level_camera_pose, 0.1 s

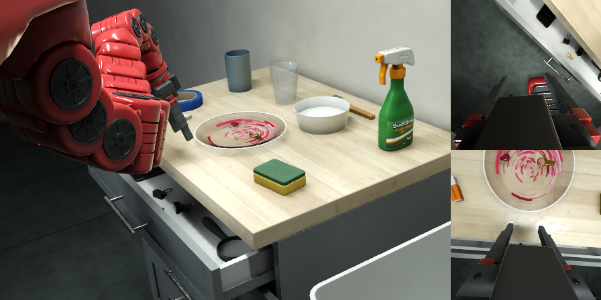R -152 525 1237, 27 95 14, 50 -1 -87, 55. L -447 463 1299, 0 100 0, 96 0 -27, 80. Camera 730, -4 43 90, 100 10 0
R462631559527595514550499413055 L388616575500600500596500473080

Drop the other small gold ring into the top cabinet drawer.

R478632564534593517549498413055
